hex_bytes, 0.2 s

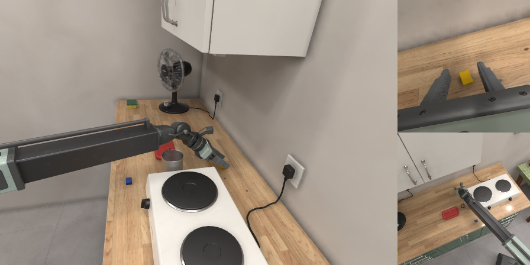R 154 570 807, 76 63 18, 24 -1 -97, 54. Camera 610, 4 48 88, 100 -8 0

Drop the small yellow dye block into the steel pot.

800800800800800800818
